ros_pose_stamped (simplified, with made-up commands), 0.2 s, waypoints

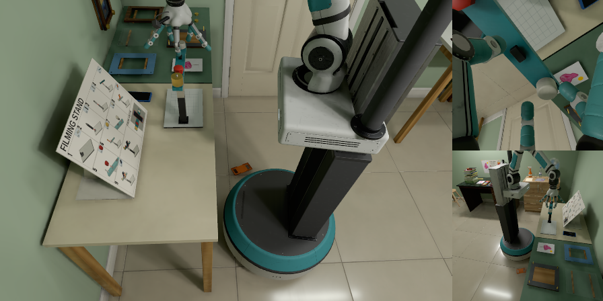R 524 -181 1055, 0 -2 -100, 14 -99 2, 83, tips 0 -49 147, 111 -36 131, 29 40 147, -29 40 147, -106 -34 135. Base. Camera 281 753 1647, 3 -62 -78, -99 -11 5
pose: {position: {x: 0.5244, y: -0.1814, z: 1.0554}, orientation: {x: 0.998, y: 0.070, z: 0.002, w: 0.008}}
gripper: {position: 0.0827}
thumb: {thumb_x: 0.0000, thumb_y: -0.0491, thumb_z: 0.1467}
index: {index_x: 0.1107, index_y: -0.0356, index_z: 0.1313}
middle: {middle_x: 0.0288, middle_y: 0.0400, middle_z: 0.1469}
ring: {ring_x: -0.0294, ring_y: 0.0401, ring_z: 0.1467}
little: {little_x: -0.1058, little_y: -0.0342, little_z: 0.1355}
base: {forward: 0.0000, left: 0.0000, turn_left: 0.000}

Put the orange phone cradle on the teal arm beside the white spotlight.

pose: {position: {x: 0.5274, y: -0.2025, z: 1.0647}, orientation: {x: 0.995, y: 0.074, z: 0.004, w: 0.069}}
gripper: {position: 0.0818}
thumb: {thumb_x: 0.0000, thumb_y: -0.0487, thumb_z: 0.1471}
index: {index_x: 0.1140, index_y: -0.0366, index_z: 0.1279}
middle: {middle_x: 0.0284, middle_y: 0.0397, middle_z: 0.1469}
ring: {ring_x: -0.0292, ring_y: 0.0400, ring_z: 0.1466}
little: {little_x: -0.1100, little_y: -0.0355, little_z: 0.1314}
base: {forward: 0.0000, left: -0.0001, turn_left: 0.000}
